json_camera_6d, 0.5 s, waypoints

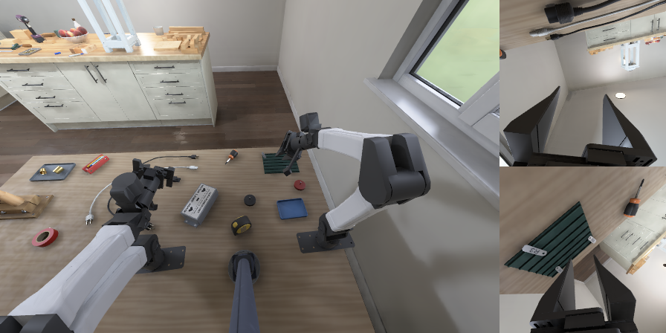R 139 -43 753, -40 6 92, -85 -41 -34, 37. L -349 12 646, -4 -70 72, -92 -26 -30, 75. Camera 640, 0 -63 -78
{"right": {"position": [0.139, -0.043, 0.753], "rotation": [-0.354, 0.911, -0.213, -0.847, -0.409, -0.340], "gripper": 0.037}, "left": {"position": [-0.349, 0.012, 0.646], "rotation": [-0.391, 0.670, 0.632, -0.920, -0.256, -0.298], "gripper": 0.075}}

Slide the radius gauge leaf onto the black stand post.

{"right": {"position": [0.087, -0.079, 0.803], "rotation": [0.114, 0.990, -0.085, -0.960, 0.088, -0.265], "gripper": 0.031}, "left": {"position": [-0.349, 0.012, 0.646], "rotation": [-0.391, 0.670, 0.632, -0.920, -0.256, -0.298], "gripper": 0.075}}
